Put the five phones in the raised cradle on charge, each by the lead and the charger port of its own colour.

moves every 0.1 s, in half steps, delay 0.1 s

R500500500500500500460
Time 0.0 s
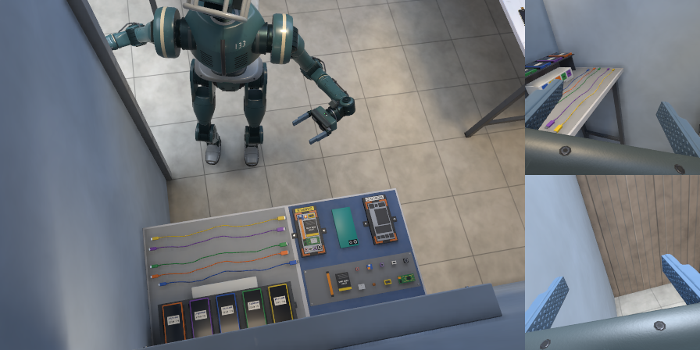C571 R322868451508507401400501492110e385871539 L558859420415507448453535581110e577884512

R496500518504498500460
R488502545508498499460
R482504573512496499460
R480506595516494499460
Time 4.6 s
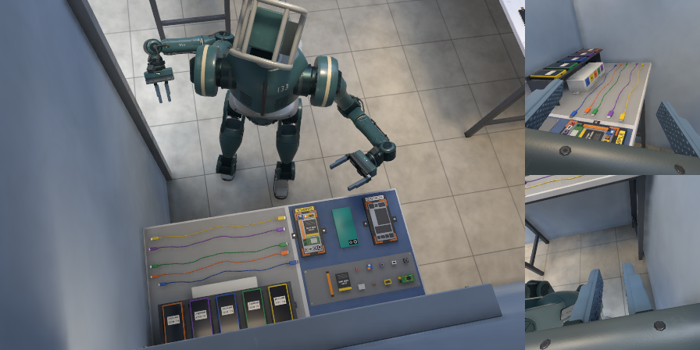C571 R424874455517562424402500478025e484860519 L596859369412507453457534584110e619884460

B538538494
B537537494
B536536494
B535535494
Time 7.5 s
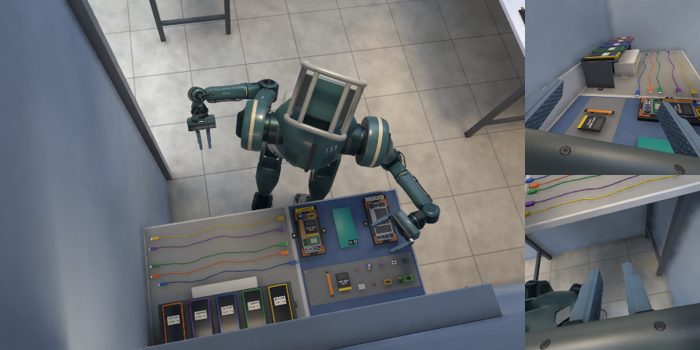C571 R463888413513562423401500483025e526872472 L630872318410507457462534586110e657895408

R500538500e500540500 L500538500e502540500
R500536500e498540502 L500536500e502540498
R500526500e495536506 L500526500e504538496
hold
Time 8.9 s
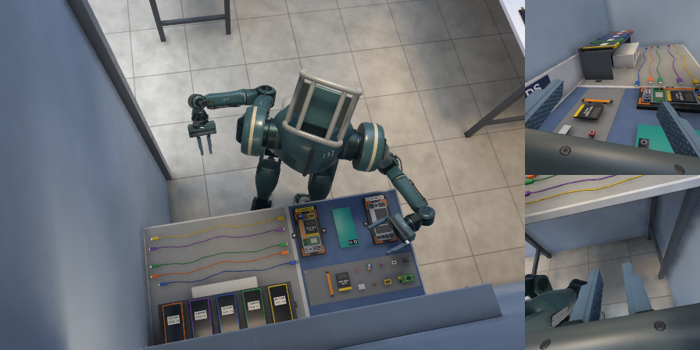C571 R463895409518559421403498476025e522884472 L630879318410507457462534586110e658905407

R511488443479468510500
R514482433475462514500
R519476425470458517500
R525470422466452519500
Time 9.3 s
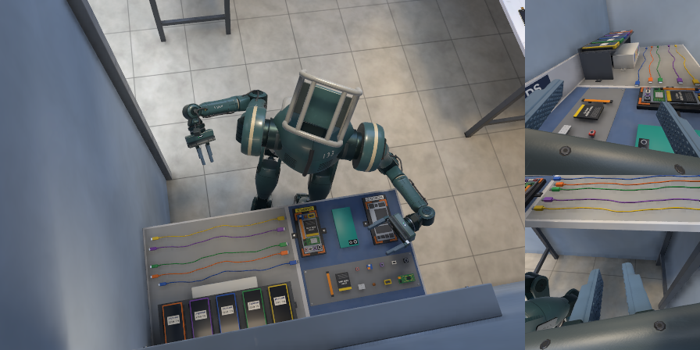C571 R466891395534547419413483454025e511891468 L630879318410507457462535586110e658905407

R531466422464448521500
R535458423460444525500
R541454427457440528500e410530446
R546450434455438530500e405522439
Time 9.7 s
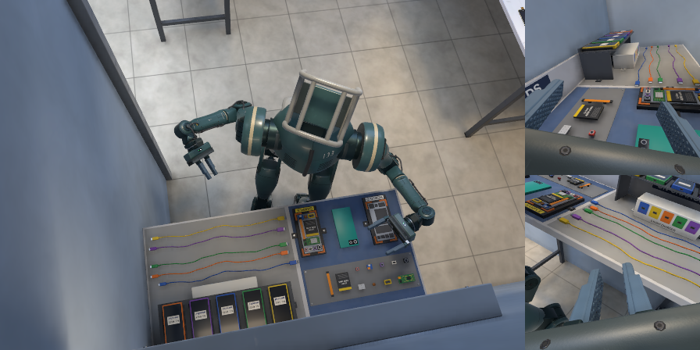C571 R473883378559533427443453433025e493899457 L630879318410507457462535586110e658904407

R552446438453436530500e402518427
R553448442456436526500
R553456444464440519500
R549468444477452510500e428500409
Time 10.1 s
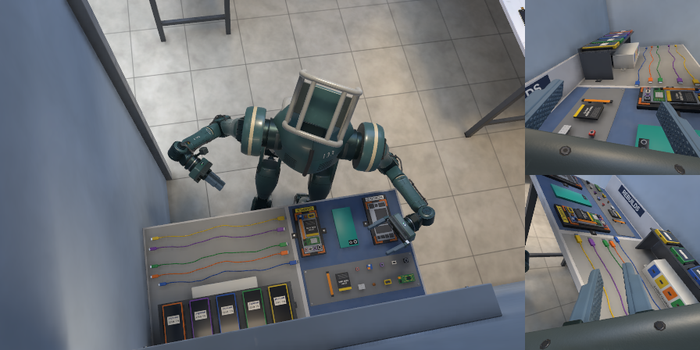C571 R485872365583528452489423437025e472901439 L630879318410507457462535586110e658905407

R545480442492464499500e448500411
R543490440507476493500e465502417
R546496438519484492500e477502422
R548502436525488492500e485498424
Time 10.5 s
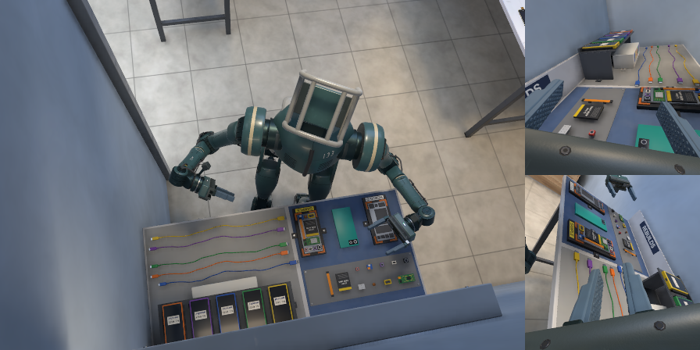C571 R495868352593526474505421438025e463901420 L630879318410507457462534586110e658905407

R552506434531490493500e489496425
R556510439533490495500e488492427
R555512443532492501500e490488431
R557516447534494505500e492484433
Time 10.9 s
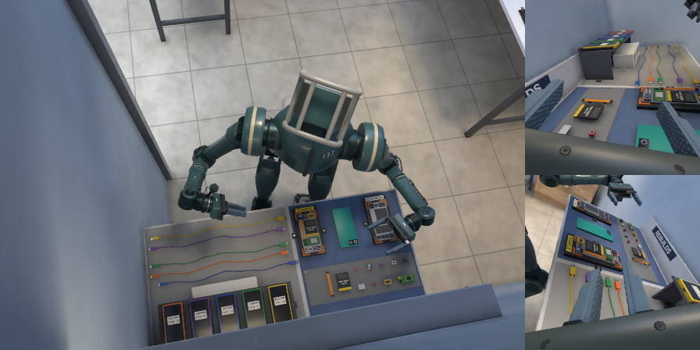C571 R507869339596527489509436423025e460899404 L630879318410507457462534586110e658905407

R557520451533494509500e492480435
R552522456531496513500e491478441
R550524460529500515500e491476445
R545528464529502517500e490474449
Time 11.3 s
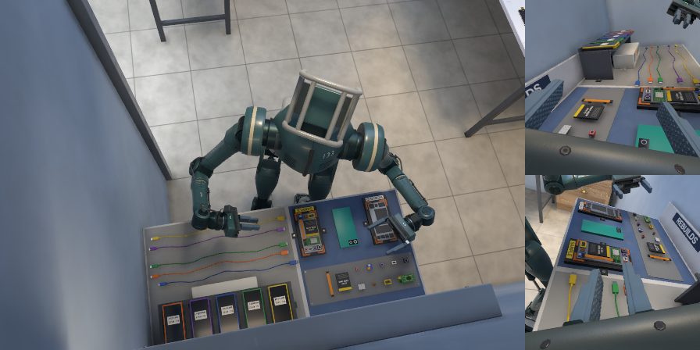C571 R519873329593537501518457412025e458894390 L630879318410507457462535586110e658905407

R539530469526502518500e492472453
R533532471524504520500e494472457
R528534474522504520500e493472461
R522532478518506520500e493472465
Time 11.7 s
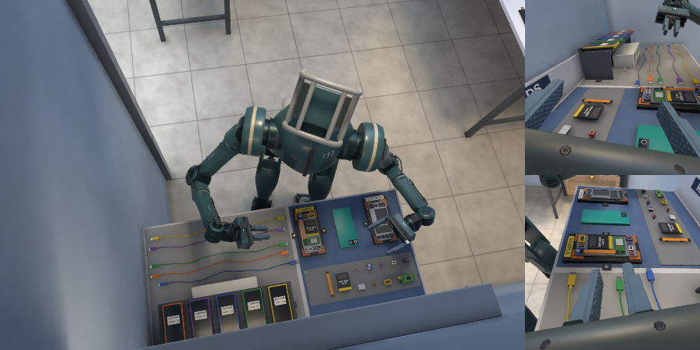C571 R526879323588547507521475406025e456889382 L630879318410507457462535586110e658905407

R516530479516506520500e493472471
R510528483514506519500e494474473
R505526484511506517500e496478480
R503522488509506515500e495480484
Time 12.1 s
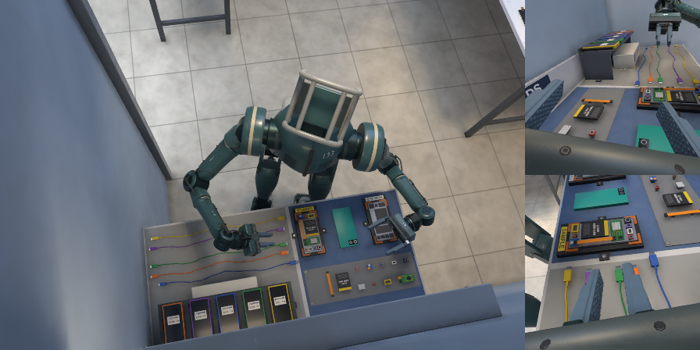C571 R530887318579560511520492402025e455882374 L630879318410507457462535586110e658905407

R501520490507506513500e495482486
R501516492507504511500e497488490
R501512494505502507500e499490492
R500506496502502504500
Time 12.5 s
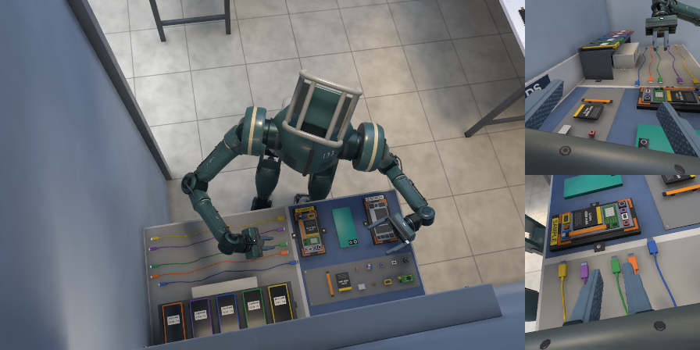C571 R530891317574566512517499401025e454879372 L630879318410507457462534586110e658905407

hold
R500500500
hold
hold
R512514479
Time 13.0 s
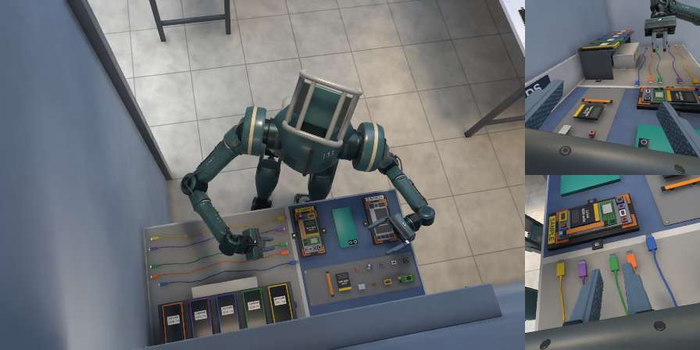C571 R530891316573567511516500401025e454878371 L630879318410507457462535586110e658904407

R526530456
R536542439
R538544433
R531536445
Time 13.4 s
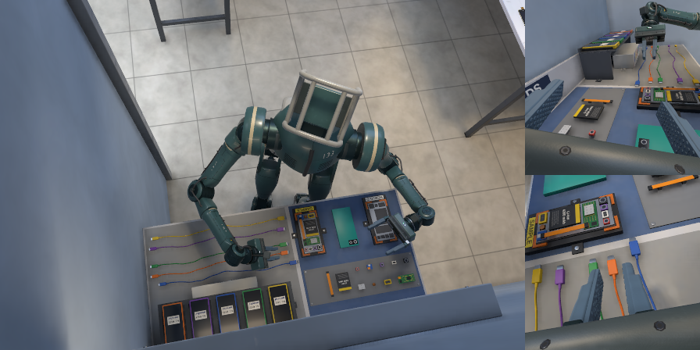C571 R536898306573567512516500401025e461880365 L630879318410507457462535586110e658904407

R521524462500502500500
R512512479
hold
R500500500500500500500
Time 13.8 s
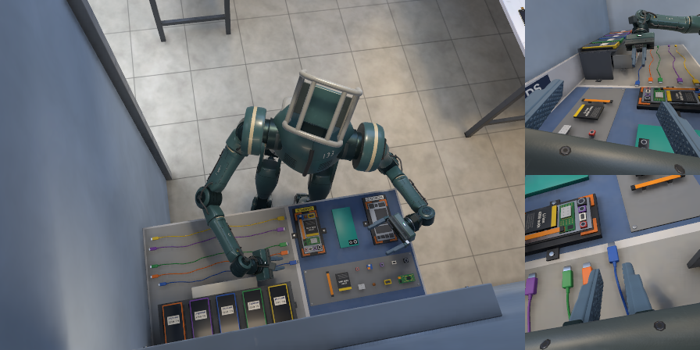C571 R540903299574567512516500401025e469880359 L630879318410507457462535586110e658904407

hold
R502504500
R518514504
R538526507
R547534508
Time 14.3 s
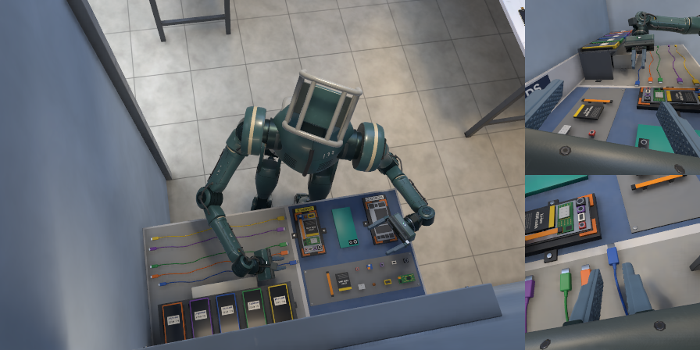C571 R544906300574567512516500401025e470882359 L630879318410507457462535586110e658904407

R546536506
R534532505500502500500
R520524504
R514520503
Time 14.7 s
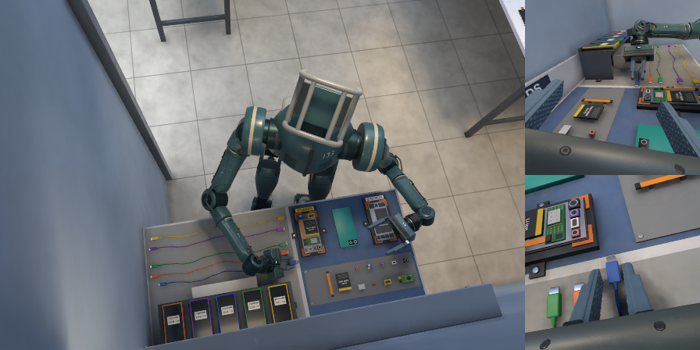C571 R551912301574567511515500401025e474885359 L630879318410507457462535586110e658904407

R512520503
hold
hold
R504508500500500500476
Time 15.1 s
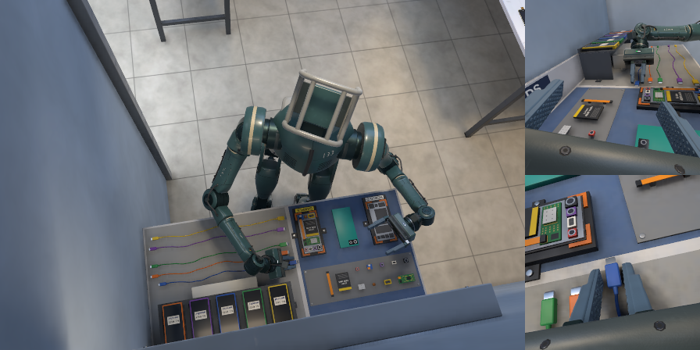C571 R553914301574567511515500401024e475886360 L630879318410507457462535586110e658904407

hold
hold
hold
R502508500
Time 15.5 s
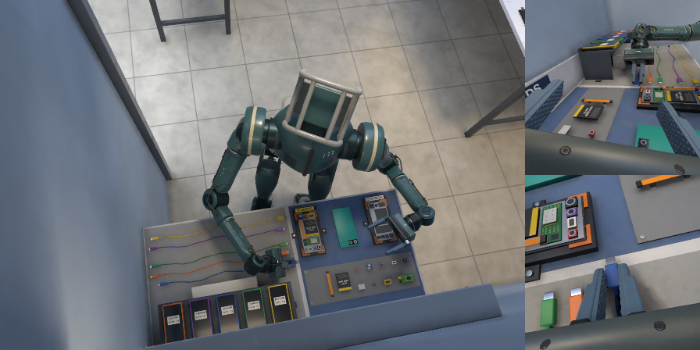C571 R553914301574566511515500401015e475886360 L630879318410507457462535586110e658904407

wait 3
R496480500
R486450499500504502500
R476430500500516500500
R468432503502526500500
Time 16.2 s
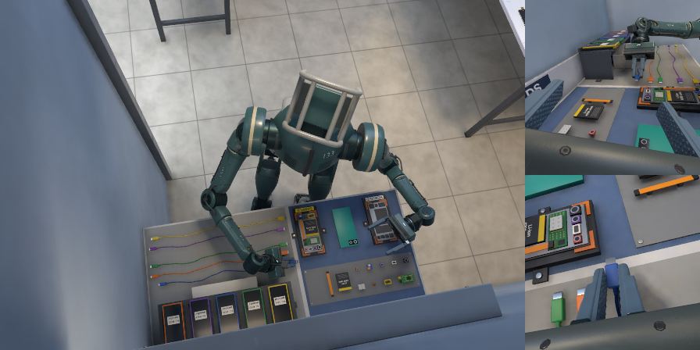C571 R550905301574567507509500400015e471883360 L630879318410507457462534586110e658905407

R465440505500532500500
R463446505500536500500
R461456505500538500500
R459462504500538500500e458496538
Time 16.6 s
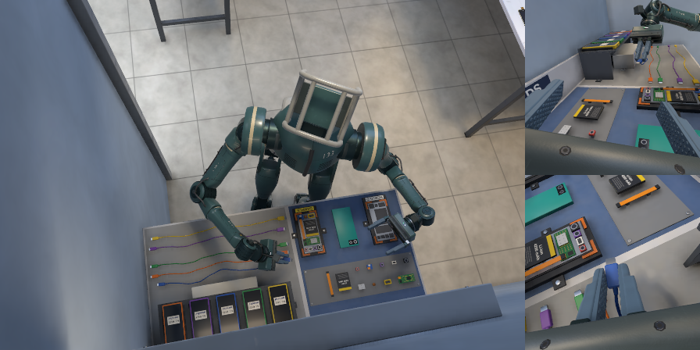C571 R544894302574567490487500401015e463881365 L630879318410507457462535586110e658904407

R455472506500538500500
R449480508502538500500
R443488507502538500500
R441496507500538500500
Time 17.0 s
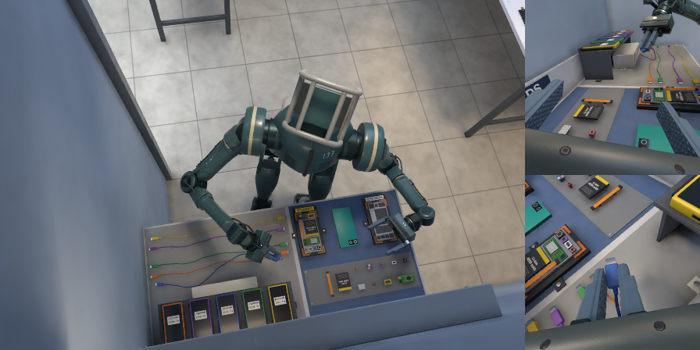C571 R531888304567567467455500411015e451879377 L630879318410507457462535586110e658905407

R439500507500538500500
R439502507500538500500
R441502507500538500500
R441502505500538500500
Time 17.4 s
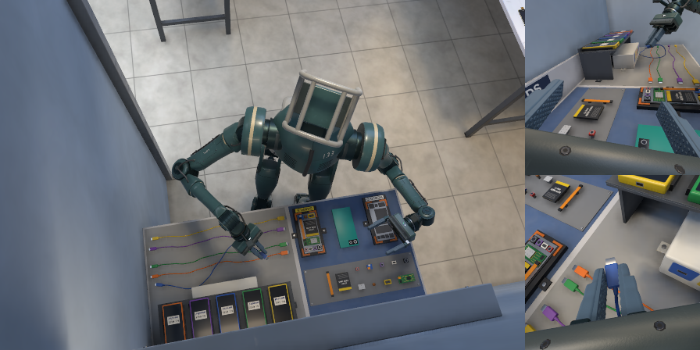C571 R520888305556566451434500425015e445877386 L630879318410507457462535586110e658905407

R444508503500538500500
R450518500500538500500
R462528493500536502500
R471538485502538502500
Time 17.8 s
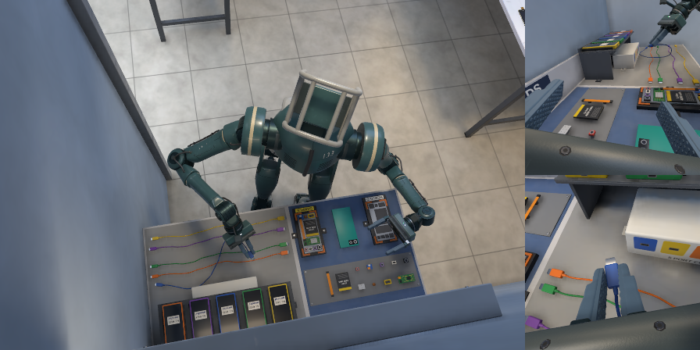C571 R507892305538566435414500449015e441876396 L630879318410507457462535586110e658905407

R480546480502538500500
R486550479500536500500
R492540475500530500500
R498528474500526500500
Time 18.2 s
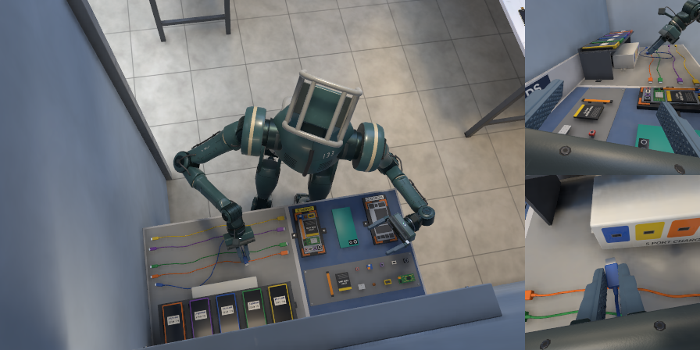C571 R504901301522567429404500471015e445882396 L630879318410507457462535586110e658905407

R500518474500522502500
R502514478500516502500
R501506488500508500500
hold
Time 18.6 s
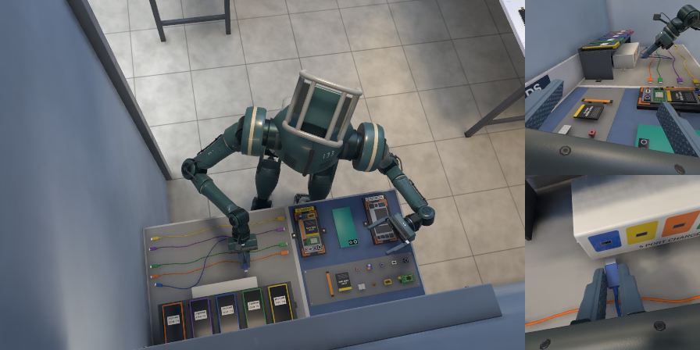C571 R504905295511567426401500485015e453890392 L630879318410507457462535586110e658905407

hold
hold
hold
R505498486498500500500
R508496475496500502500
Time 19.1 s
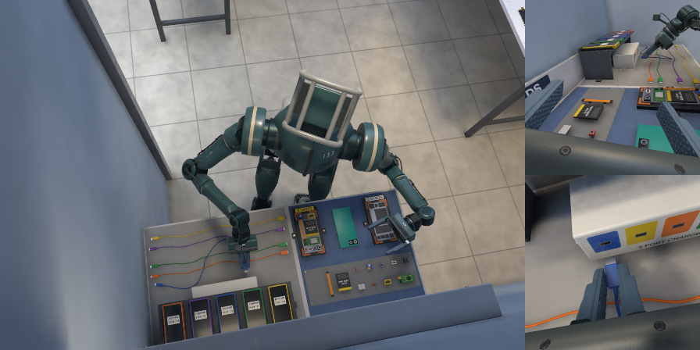C571 R505904294511566426401500485015e453890391 L630879318410507457462535586110e658905407

R508496477
R503498484
R501500486
R501500486
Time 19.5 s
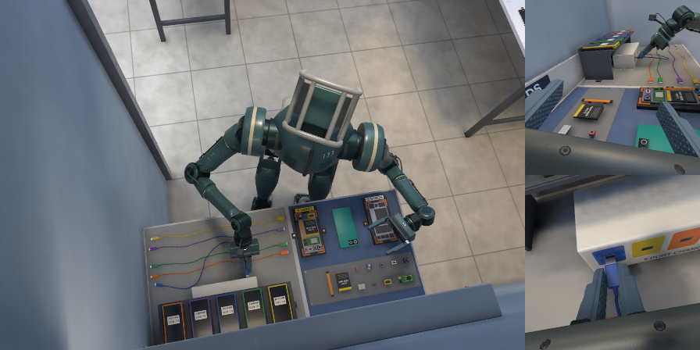C571 R506904291510565425401499485015e455891388 L630879318410507457462535586110e658905407

R503500492
hold
hold
R501500488
R504502480500498500500
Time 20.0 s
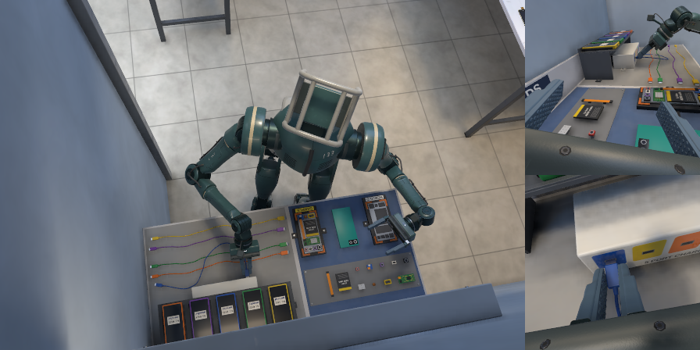C571 R506904290510566425401499486015e456891386 L630879318410507457462535586110e658905407

R504502476
R504504476
R502502478
R502502480496500498500
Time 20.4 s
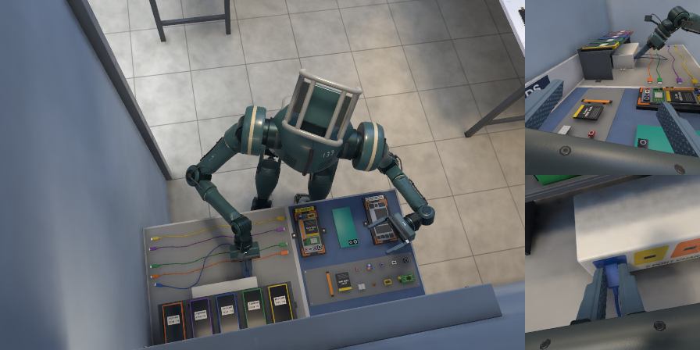C571 R506904288511567426401499485015e457891385 L629879318410507457462535586110e658905407

R501502492
R500500502
R500500502
R500500502
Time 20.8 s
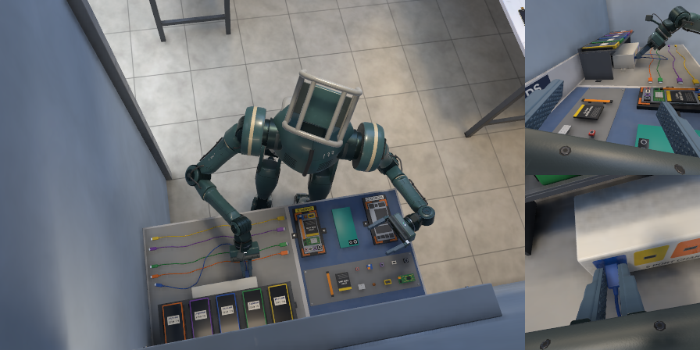C571 R506904288511566425401499484015e456891386 L630879318410507457462534586110e658905407

hold
hold
hold
R500500502500500500510
R500500502500500500509
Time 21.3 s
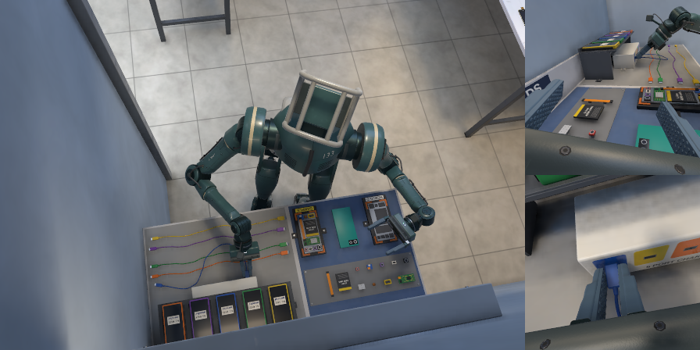C571 R506904288511565425401499484016e456891386 L630879318410507457462535586110e658905407

hold
hold
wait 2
R499476512500498500500
R498454526500494500500
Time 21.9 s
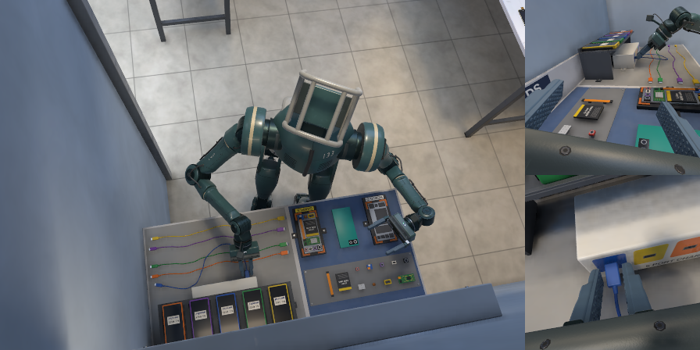C571 R506904289512565425401499484024e455890387 L630879318410507457462535586110e658905407

R503450532500484500500
R509462533502474500500
R513472529500468500500
R516480525500464500500
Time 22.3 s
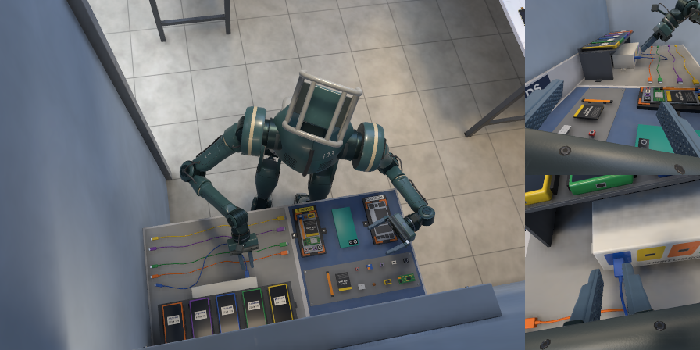C571 R507894296522566428405499470024e448884389 L630879318410507457462535586110e658905407

R518486522500464500500
R520488520500464500500
R524492518502462498500
R529494515502462498500
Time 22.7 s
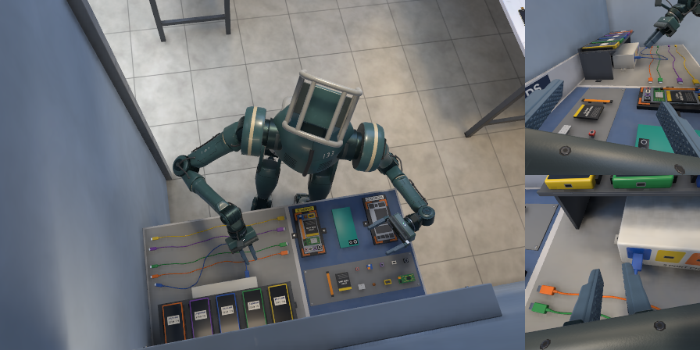C571 R511891300538566435414499448024e445880391 L630879318410507457462535586110e658905407

R531496511500464500500
R533498509500464500500
R536502507500464500500
R536502507500464500500
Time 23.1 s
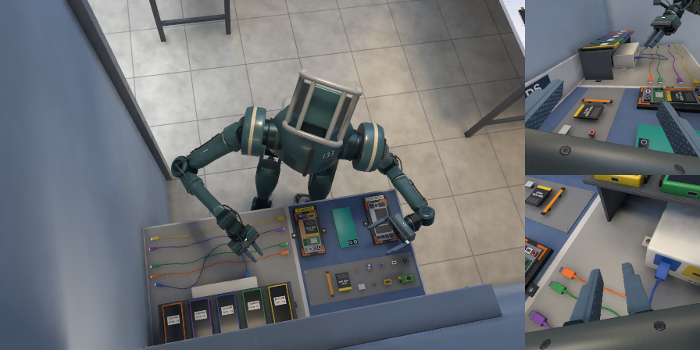C571 R518890303555566449432500427024e444878388 L630879318410507457462535586110e658905407

R533504509502462500500
R531506511502462500500
R529510513500464500500
R527516516500464500500
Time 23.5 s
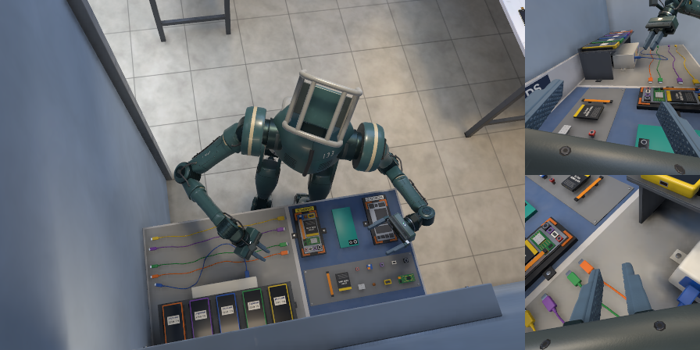C571 R526891305568567469458500409024e449879380 L630879318410507457462535586110e658905407

R523520514500464500500
R519524510500464500500
R517528508500464500500
R516530505500464502500
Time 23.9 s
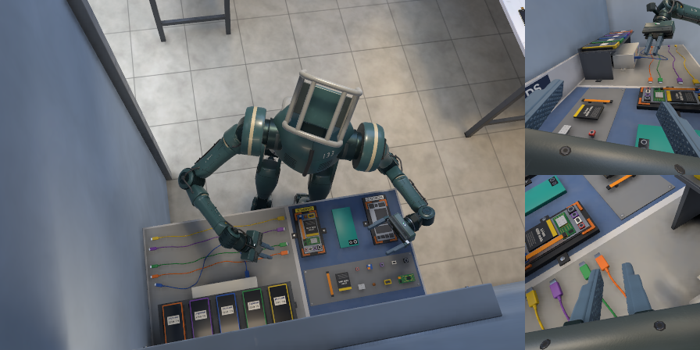C571 R530896308573567486481500402024e452880377 L630879318410507457462535586110e658905407

R514530505500464502500
R514526505498466500500
R512522505500474500500
R506514503500484500500
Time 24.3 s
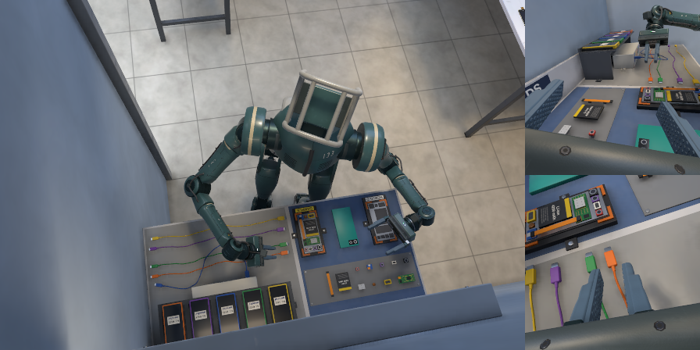C571 R534903309573567508511500401024e459882369 L630879318410507457462535586110e658905407

R502508500500492500500
hold
hold
hold
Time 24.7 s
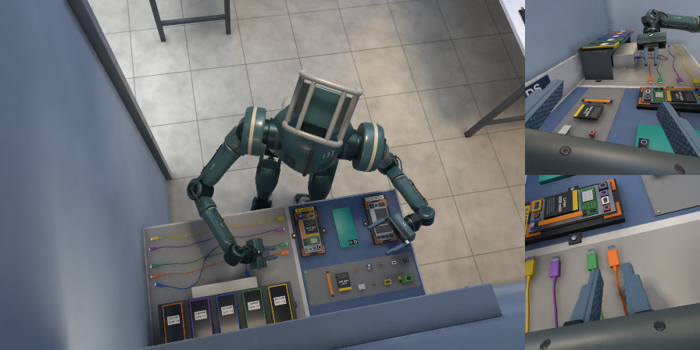C571 R534904309573567512516500401024e460882368 L630879318410507457462535586110e658905407

R516512501500500502500
R534524505
R539528508
R534528507
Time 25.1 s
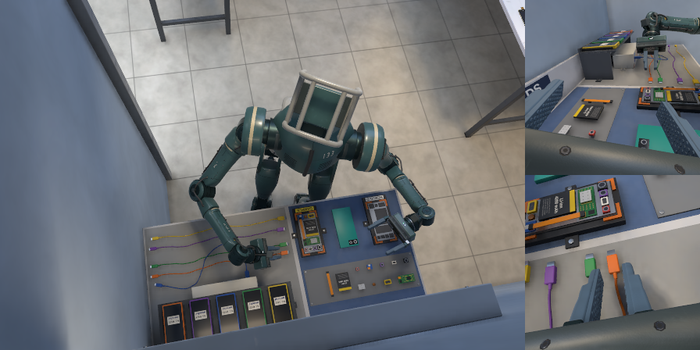C571 R539907310572568512517500401024e462883367 L630879318410507457462535586110e658905407

R524524504
R516522501
R512518501
R510516503
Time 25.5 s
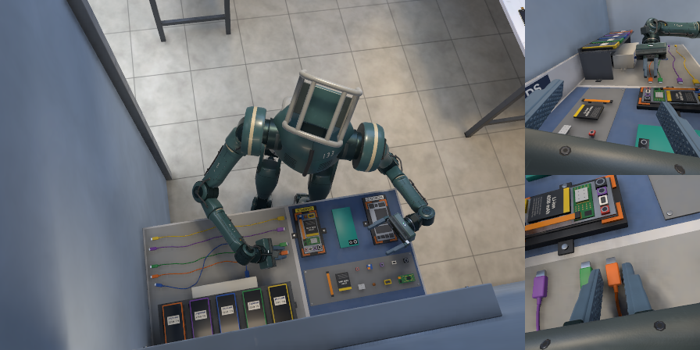C571 R544913311572568512517500401024e465886367 L630879318410507457462535586110e658905407

R506510503
R500504500
R500502500500498500476
hold
